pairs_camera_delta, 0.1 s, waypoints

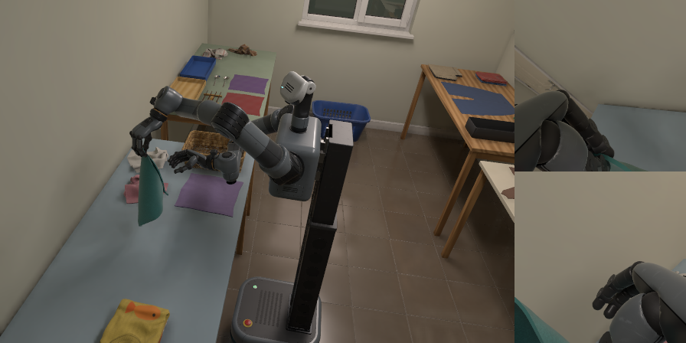R -338 -23 1708, -85 48 -21, -50 -64 59, 42, tips 17 17 124, 26 76 125, 6 76 125, -15 76 121. L -429 -76 1542, -14 85 51, 69 -29 67, 0, tips 12 -37 123, 23 -47 124, 6 -53 126, -13 -48 121. Base. Camera 2098, 9 -82 -57

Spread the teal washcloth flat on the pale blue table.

R: position x=+23 y=+37 z=-13 rotation rx=-4.3 ry=+7.4 rz=-2.9 grip=-1 thumb thumb_x=+0 thumb_y=+0 thumb_z=+0 index index_x=+0 index_y=+0 index_z=+0 ring ring_x=+0 ring_y=+0 ring_z=+0 | L: position x=+1 y=-1 z=+0 rotation rx=+0.2 ry=+0.0 rz=+0.2 thumb thumb_x=+9 thumb_y=-31 thumb_z=-14 index index_x=-2 index_y=+17 index_z=-8 middle middle_x=+0 middle_y=+13 middle_z=-6 ring ring_x=-1 ring_y=-1 ring_z=+0
